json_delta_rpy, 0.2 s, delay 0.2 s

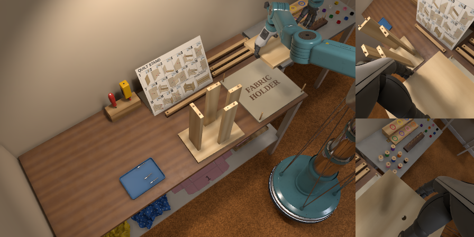R 513 -111 1265, 7 53 -85, -12 -84 -53, 96, tips 15 -12 123, 21 106 124, 4 106 125. L 542 105 1268, -6 -52 -85, -11 -84 53, 96, tips 15 12 123, 21 -108 123, 4 -108 125. Base. Camera 27 1107 2397, 39 -33 -86, -68 -74 -2

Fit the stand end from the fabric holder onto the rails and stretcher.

{"right": {"grip": 0.93}, "left": {"grip": 0.93}, "base": {"forward": 0.3, "left": 15.0, "turn_left": -0.1}}
